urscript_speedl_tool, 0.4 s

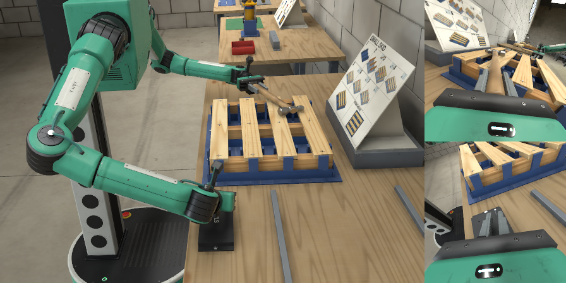R -14 705 1068, 24 46 85, 96 1 -28, 14. L 161 651 1750, 38 2 -93, -92 -5 -38, 32. Base. Camera 749, -3 45 89, 100 6 0

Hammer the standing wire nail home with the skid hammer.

speedl(in_tool([0.000, 0.000, 0.000, 0.00, 0.00, 0.00]), a=5) # right
rq_move(223) # right
speedl(in_tool([-0.004, -0.001, -0.001, 0.00, 0.00, 0.00]), a=5) # left
rq_move(255) # left
set_base([0.000, 0.000, 0.000])
